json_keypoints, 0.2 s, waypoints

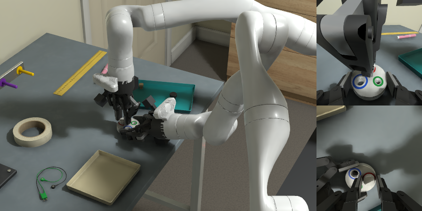R 653 27 845, 0 0 -100, 98 -21 0, 31. L 621 27 821, 93 -1 -37, -1 -100 0, 69. Camera -96 1053 1813, 42 -69 -59, -85 -52 0
{"right": {"points": [653.3, 26.7, 965.4, 628.2, 32.2, 845.5, 678.1, 21.5, 845.4]}, "left": {"points": [509.4, 28.1, 865.1, 620.8, -17.2, 821.2, 621.4, 72.1, 821.3]}}

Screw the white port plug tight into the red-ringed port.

{"right": {"points": [653.5, 26.7, 966.1, 628.2, 22.3, 846.1, 678.2, 32.6, 846.1]}, "left": {"points": [509.3, 29.6, 864.3, 620.6, -12.4, 821.1, 621.8, 68.0, 820.9]}}
